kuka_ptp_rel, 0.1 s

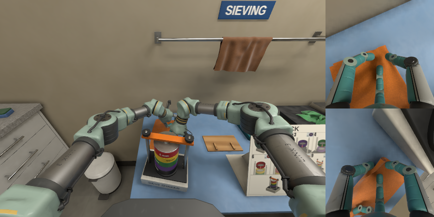R joints 88 18 -108 71 -93 82 112, 541 -63 827, -18 21 -96, 0 98 21, 30, tips 0 -24 147, 20 11 147, -20 11 147. L joints 79 3 -97 46 -103 45 -58, 723 -62 838, 43 -43 -79, -9 -89 44, 30, tips 0 23 147, 20 -11 146, -20 -11 147. Torso joints 338. Base. Head 0 36. Camera 114 0 1388, 81 0 -59, 0 -100 0

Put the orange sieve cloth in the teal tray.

R: PTP_REL {A1 0.11, A2 0.12, A3 0.00, A4 0.12, A5 0.02, A6 0.08, A7 -0.04}
R: GRIP(37.4)
R: SET_thumb({thumb_x 0.0, thumb_y -1.2, thumb_z 0.0})
R: SET_index({index_x 1.5, index_y 0.5, index_z 0.0})
R: SET_middle({middle_x -1.0, middle_y 0.3, middle_z 0.0})
L: PTP_REL {A1 0.13, A2 -0.01, A3 -0.03, A4 0.10, A5 -0.03, A6 0.10, A7 0.12}
L: GRIP(38.6)
L: SET_thumb({thumb_x 0.0, thumb_y 1.0, thumb_z 0.0})
L: SET_index({index_x 0.9, index_y -0.7, index_z 0.0})
L: SET_middle({middle_x -0.9, middle_y -0.8, middle_z 0.0})
